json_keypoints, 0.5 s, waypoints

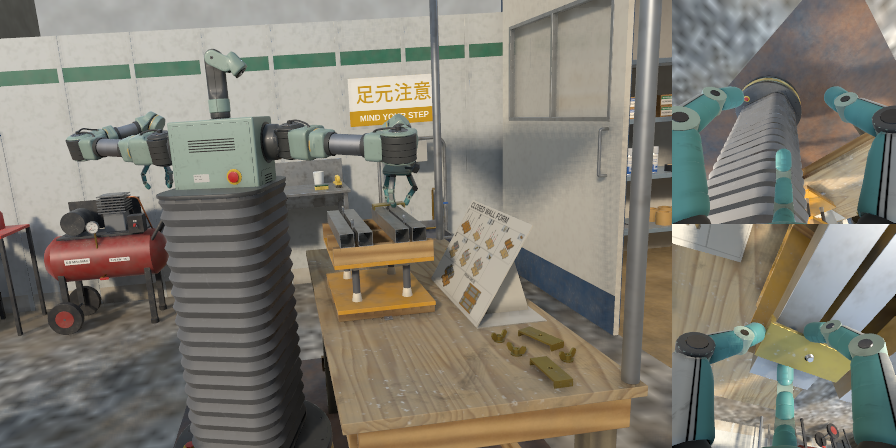R 171 -519 243, -3 4 -100, -26 96 5, 43, tips 0 -28 145, 25 16 146, -26 17 147. L 349 423 314, 0 0 -100, 100 6 0, 84, tips 0 50 147, 43 -25 147, -43 -25 147. Base. Camera -1502 -667 537, 96 21 -21, 19 -98 -7
{"right": {"points": [173.7, -524.1, 362.7, 178.6, -549.6, 241.4, 162.4, -489.0, 244.2], "thumb": [0.0, -27.9, 145.0], "index": [24.8, 15.5, 146.3], "middle": [-26.2, 16.7, 146.5]}, "left": {"points": [349.0, 422.7, 434.4, 401.2, 426.3, 314.6, 297.7, 419.9, 314.2], "thumb": [0.0, 50.0, 146.8], "index": [42.9, -25.1, 147.0], "middle": [-42.9, -25.3, 146.7]}, "base": [0.0, 0.0, 0.000]}

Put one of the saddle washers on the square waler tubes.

{"right": {"points": [173.9, -524.9, 356.9, 179.4, -552.2, 235.5, 162.2, -487.9, 238.5], "thumb": [0.0, -30.4, 145.4], "index": [26.4, 16.8, 146.8], "middle": [-28.5, 17.8, 146.8]}, "left": {"points": [349.3, 422.7, 434.3, 401.7, 426.4, 314.5, 297.7, 419.9, 314.1], "thumb": [0.0, 50.3, 146.9], "index": [42.6, -25.0, 146.9], "middle": [-43.6, -25.7, 146.9]}, "base": [0.1, 0.0, 0.000]}
